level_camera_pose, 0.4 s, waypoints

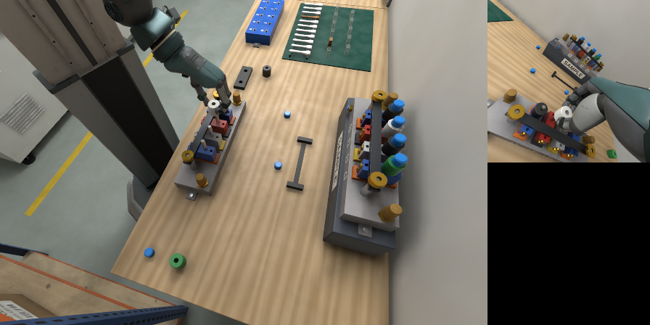R -89 392 389, 1 100 0, 90 -1 -43, 20, tips 16 29 124, 21 65 125, 4 64 125. Base. Camera 524, -4 86 50, 100 5 0
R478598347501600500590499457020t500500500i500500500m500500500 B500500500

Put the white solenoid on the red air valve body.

R478599347501600500590499457005t500510497i499493498m500496499
